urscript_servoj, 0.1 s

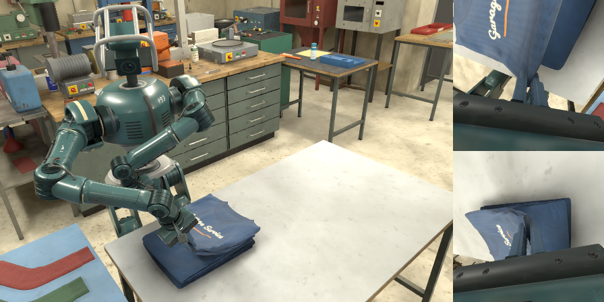R joints 87 34 -100 85 -77 62 44, 518 -99 950, 0 35 -94, 3 -94 -35, 8. L joints 98 -23 -111 88 -75 86 107, 266 -107 949, 1 35 -94, 2 -94 -35, 7. Torso joints 452. Base. Camera 1263 -490 1724, -71 52 -48, 61 79 -4
servoj([1.5146, 0.5992, -1.7503, 1.4785, -1.3458, 1.0822, 0.7724]) # right
rq_move(236) # right
servoj([1.7186, -0.4023, -1.9360, 1.5290, -1.3123, 1.5005, 1.8702]) # left
rq_move(238) # left
set_torso([0.452])
set_base([0.000, 0.000, 0.0000])

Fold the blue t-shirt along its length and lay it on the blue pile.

servoj([1.4922, 0.6163, -1.7630, 1.4761, -1.3644, 1.0571, 0.7606]) # right
rq_move(239) # right
servoj([1.5974, -0.4115, -1.9048, 1.4694, -1.4216, 1.5714, 1.8721]) # left
rq_move(241) # left
set_base([0.000, 0.000, 0.0001])
